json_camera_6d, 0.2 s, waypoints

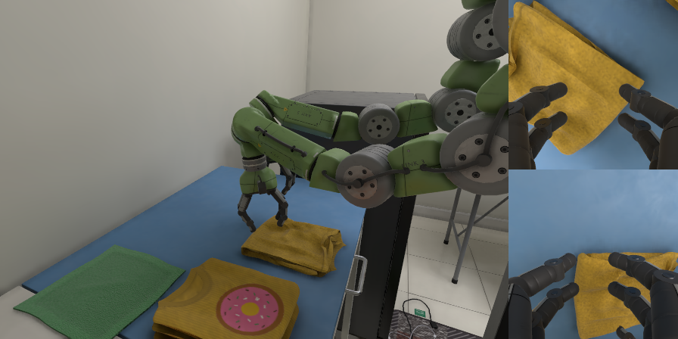R 75 58 922, 17 95 28, 89 -3 -46, 33, tips 19 -25 146, 18 24 147, -18 24 146, -18 -25 147. L 28 136 781, 17 94 29, -98 19 -5, 54, tips 19 35 147, 18 -36 147, -18 -38 147, -18 37 147. Base. Camera 488, -1 -94 -35
{"right": {"position": [0.075, 0.058, 0.922], "rotation": [0.428, -0.325, 0.843, 0.887, -0.029, -0.461], "gripper": 0.033, "thumb": [0.019, -0.025, 0.146], "index": [0.018, 0.024, 0.147], "middle": [-0.018, 0.024, 0.146], "ring": [-0.018, -0.025, 0.147]}, "left": {"position": [0.028, 0.136, 0.781], "rotation": [0.102, 0.275, -0.956, -0.981, 0.190, -0.050], "gripper": 0.054, "thumb": [0.019, 0.035, 0.147], "index": [0.018, -0.036, 0.147], "middle": [-0.018, -0.038, 0.147], "ring": [-0.018, 0.037, 0.147]}, "base": [0.000, 0.000, 0.000]}

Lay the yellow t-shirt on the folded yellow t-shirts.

{"right": {"position": [0.065, 0.067, 0.916], "rotation": [0.428, -0.317, 0.846, 0.883, -0.053, -0.467], "gripper": 0.034, "thumb": [0.019, -0.025, 0.146], "index": [0.018, 0.025, 0.147], "middle": [-0.018, 0.024, 0.146], "ring": [-0.018, -0.024, 0.147]}, "left": {"position": [0.013, 0.136, 0.783], "rotation": [-0.022, 0.294, -0.956, -0.981, 0.179, 0.078], "gripper": 0.047, "thumb": [0.019, 0.031, 0.147], "index": [0.018, -0.031, 0.147], "middle": [-0.018, -0.033, 0.147], "ring": [-0.018, 0.032, 0.147]}, "base": [0.000, 0.000, 0.000]}
